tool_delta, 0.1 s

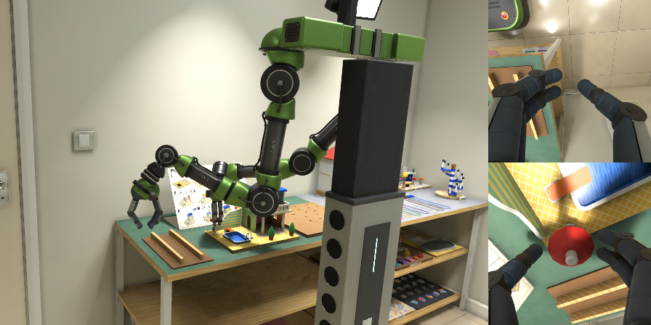R -95 593 1729, 1 100 -2, 23 -2 -97, 64, tips 0 -41 145, 12 40 146, -12 40 146. L -303 472 1295, 0 100 0, -91 0 -41, 18, tips 0 18 146, 12 -17 147, -12 -17 147. Base. Camera 680, 1 19 98, 100 -5 0

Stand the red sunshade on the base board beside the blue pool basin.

R500501476500500500501t500500500i500500500m500500500 L500500500t500500500i500500500m500500500 B500500500
